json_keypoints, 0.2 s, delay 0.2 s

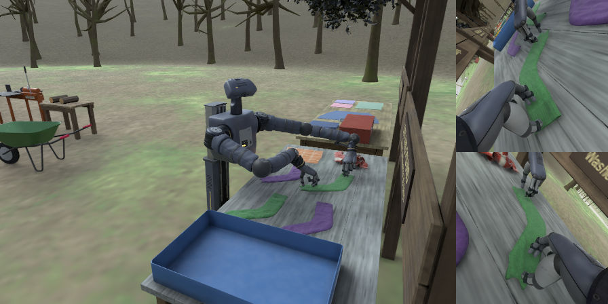R 469 132 831, 2 0 -100, 78 62 1, 40, tips 15 19 124, 24 74 125, 6 75 125, -10 40 66, -21 39 60. L 602 415 831, 14 -1 -99, -3 100 -2, 40, tips 15 -19 124, 24 -74 125, 6 -74 125, -10 -40 66, -22 -39 60. Base. Camera 1095 -1395 1616, -59 73 -34, 79 62 -2
{"right": {"points": [467.3, 131.8, 950.5, 445.8, 113.1, 830.1, 493.1, 150.6, 831.0], "thumb": [15.1, 19.2, 124.5], "index": [23.6, 74.4, 125.5], "middle": [6.0, 74.7, 125.1], "ring": [-9.8, 40.3, 66.1], "little": [-21.4, 39.1, 59.6]}, "left": {"points": [585.2, 416.8, 949.8, 600.6, 445.1, 830.4, 602.6, 385.1, 831.5], "thumb": [15.1, -19.1, 124.4], "index": [23.6, -74.4, 125.5], "middle": [5.9, -74.0, 125.3], "ring": [-9.6, -40.5, 66.1], "little": [-21.5, -38.9, 59.8]}, "base": [0.0, 0.0, 0.000]}

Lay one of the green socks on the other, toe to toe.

{"right": {"points": [466.9, 131.3, 928.9, 445.4, 112.8, 808.4, 492.7, 150.2, 809.4], "thumb": [15.2, 19.1, 124.4], "index": [23.7, 73.5, 125.6], "middle": [6.0, 74.1, 125.2], "ring": [-9.9, 40.1, 66.1], "little": [-20.9, 39.0, 58.9]}, "left": {"points": [584.8, 416.3, 927.3, 600.3, 444.8, 807.9, 602.4, 384.7, 809.0], "thumb": [15.2, -19.0, 124.4], "index": [23.6, -73.6, 125.5], "middle": [5.8, -74.2, 125.4], "ring": [-9.6, -40.5, 66.2], "little": [-21.0, -38.8, 59.6]}}
